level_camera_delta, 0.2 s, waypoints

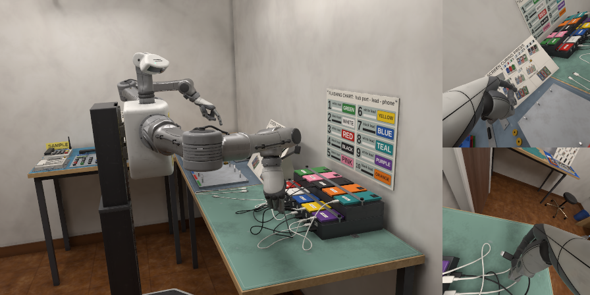R 173 499 1123, 16 94 31, -18 33 -92, 0, tips 18 43 122, 19 59 123, 7 48 68, -11 47 60. L -88 350 1950, 0 100 0, -100 0 -1, 0, tips 27 -86 102, 31 -119 131, 6 -43 70, -10 -41 63. Base. Camera 633, -1 24 97, 100 5 0

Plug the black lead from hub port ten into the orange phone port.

R534488577511472495501t501507497i501494497m500499501r500499500 L500500500500501500500t500501501i500500500m501500499r500500500 B500500500
